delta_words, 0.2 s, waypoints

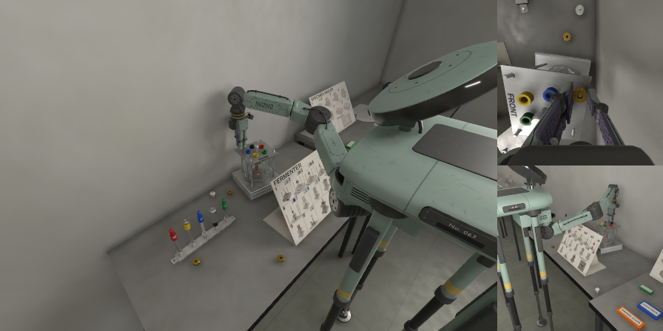R -69 625 984, 0 100 0, -62 0 78, 24. Base. Camera 862, -3 61 79, 100 4 0

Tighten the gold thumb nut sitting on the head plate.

R right 2 down 5 away 3 cw 29 close 13 B500500500
